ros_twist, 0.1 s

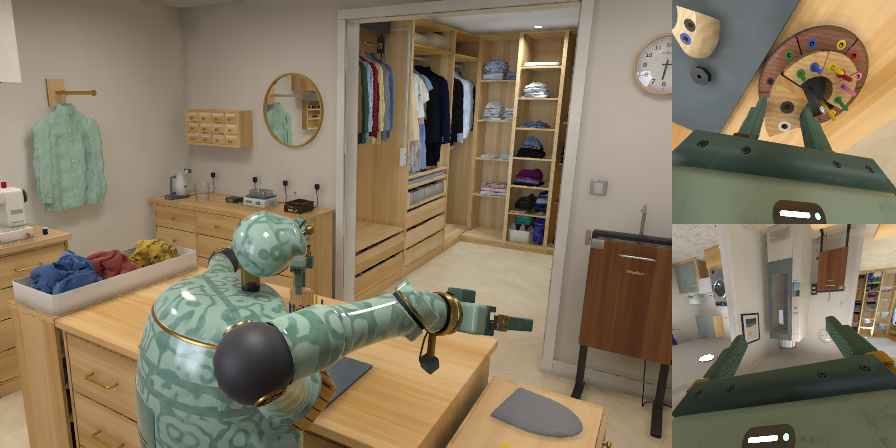R 401 -354 1296, 96 6 -29, -12 97 -21, 110. L 452 581 1036, -1 -1 -100, 60 80 -1, 46. Base. Camera -254 -970 1671, 46 85 -23, 88 -48 1

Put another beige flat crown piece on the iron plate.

right_twist: {linear: {x: 0.000, y: 0.000, z: 0.000}, angular: {x: 0.00, y: 0.00, z: 0.00}}
right_gripper: {position: 0.110}
left_twist: {linear: {x: 0.038, y: -0.008, z: -0.021}, angular: {x: -0.01, y: -0.03, z: 0.06}}
left_gripper: {position: 0.035}
cmd_vel: {linear: {x: 0.000, y: 0.000}, angular: {z: 0.00}}
